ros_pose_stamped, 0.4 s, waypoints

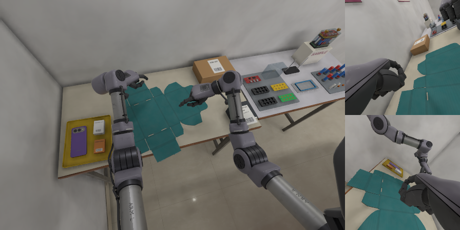R 624 6 968, 1 26 -97, 3 97 26, 0, tips 33 78 95, 26 110 121, 5 40 64, -11 37 59, -27 36 54. L 751 276 970, 20 -17 -97, -74 62 -26, 0, tips 32 -78 95, 26 -110 121, 5 -40 64, -11 -38 59, -27 -36 54. Base. Camera 213 181 1634, 47 -9 -88, -10 -99 5
right_pose: {position: {x: 0.6242, y: 0.0063, z: 0.9681}, orientation: {x: 0.017, y: 0.991, z: 0.131, w: 0.001}}
right_gripper: {position: 0.0000}
right_thumb: {thumb_x: 0.0326, thumb_y: 0.0783, thumb_z: 0.0946}
right_index: {index_x: 0.0265, index_y: 0.1104, index_z: 0.1209}
right_middle: {middle_x: 0.0050, middle_y: 0.0400, middle_z: 0.0643}
right_ring: {ring_x: -0.0112, ring_y: 0.0374, ring_z: 0.0585}
right_little: {little_x: -0.0267, little_y: 0.0357, little_z: 0.0544}
left_pose: {position: {x: 0.7511, y: 0.2761, z: 0.9695}, orientation: {x: -0.419, y: 0.898, z: -0.120, w: 0.056}}
left_gripper: {position: 0.0000}
left_thumb: {thumb_x: 0.0325, thumb_y: -0.0784, thumb_z: 0.0949}
left_index: {index_x: 0.0265, index_y: -0.1104, index_z: 0.1209}
left_middle: {middle_x: 0.0050, middle_y: -0.0401, middle_z: 0.0639}
left_ring: {ring_x: -0.0112, ring_y: -0.0375, ring_z: 0.0589}
left_little: {little_x: -0.0267, little_y: -0.0357, little_z: 0.0544}
base: {forward: 0.0000, left: 0.0000, turn_left: 0.000}

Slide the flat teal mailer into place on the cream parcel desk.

right_pose: {position: {x: 0.6209, y: 0.0023, z: 0.8672}, orientation: {x: 0.054, y: 0.990, z: 0.130, w: 0.006}}
right_thumb: {thumb_x: 0.0333, thumb_y: 0.0779, thumb_z: 0.0945}
right_index: {index_x: 0.0262, index_y: 0.1103, index_z: 0.1210}
right_middle: {middle_x: 0.0050, middle_y: 0.0400, middle_z: 0.0642}
right_ring: {ring_x: -0.0114, ring_y: 0.0374, ring_z: 0.0593}
right_little: {little_x: -0.0267, little_y: 0.0357, little_z: 0.0543}
left_pose: {position: {x: 0.7538, y: 0.2731, z: 0.8682}, orientation: {x: -0.413, y: 0.901, z: -0.118, w: 0.055}}
left_thumb: {thumb_x: 0.0325, thumb_y: -0.0785, thumb_z: 0.0949}
left_index: {index_x: 0.0262, index_y: -0.1105, index_z: 0.1209}
left_middle: {middle_x: 0.0050, middle_y: -0.0402, middle_z: 0.0638}
left_ring: {ring_x: -0.0110, ring_y: -0.0376, ring_z: 0.0588}
base: {forward: 0.0002, left: 0.0002, turn_left: 0.000}
